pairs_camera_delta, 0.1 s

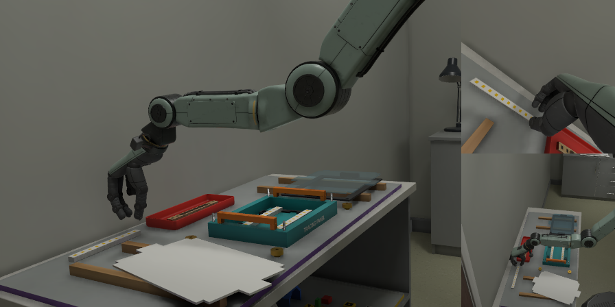R -231 135 1198, 6 99 14, -83 -3 55, 22, tips 19 36 149, 31 76 150, 8 77 149, -14 48 80. Base. Camera 370, -6 -99 -15

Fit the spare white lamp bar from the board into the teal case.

position x=-32 y=+11 z=-40 rotation rx=+0.1 ry=-0.1 rz=-0.1 grip=-1 thumb thumb_x=+0 thumb_y=+0 thumb_z=+0 index index_x=+0 index_y=+0 index_z=+0 middle middle_x=+0 middle_y=+0 middle_z=+0 ring ring_x=+0 ring_y=+0 ring_z=+0 | base forward=+0 left=+0 turn_left=+0.0
